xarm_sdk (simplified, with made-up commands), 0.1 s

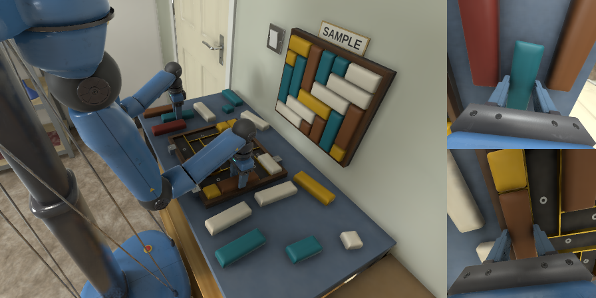R 454 -158 44, 0 0 -100, -2 100 0, 48. L 399 355 31, 0 0 -100, 7 100 0, 48. Base. Camera 99 -677 741, 36 66 -66, 89 -45 4
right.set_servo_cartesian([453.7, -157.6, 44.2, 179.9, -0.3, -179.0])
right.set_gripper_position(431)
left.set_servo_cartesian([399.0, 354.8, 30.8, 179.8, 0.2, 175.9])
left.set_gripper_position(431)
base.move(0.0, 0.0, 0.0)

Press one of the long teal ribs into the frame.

right.set_servo_cartesian([451.8, -157.6, 28.0, 179.8, 0.1, -178.9])
right.set_gripper_position(342)
left.set_servo_cartesian([399.1, 354.9, 30.6, 179.8, 0.2, 175.9])
left.set_gripper_position(342)
base.move(0.0, 0.1, 0.0)
